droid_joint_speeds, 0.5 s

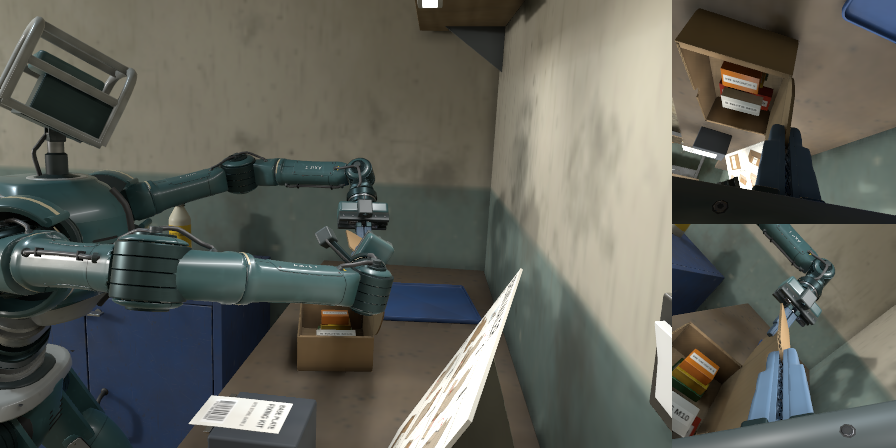R joints 100 41 -111 71 18 60 17, 573 -90 1113, 4 100 0, 50 -2 87, 2. L joints 106 28 -108 50 -34 78 -71, 611 138 1060, 0 -64 -77, 100 3 -2, 2. Torso joints 358. Base. Camera 461 -1090 1352, 7 98 -18, 100 -7 3

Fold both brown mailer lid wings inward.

[-0.37, 0.03, 0.41, -0.02, -0.34, -0.03, -1.79, 1.00, 0.00, 0.00, 0.00, 0.00, 0.00, 0.00, 0.00, 1.00, 0.001, 0.000, 0.000, 0.000]
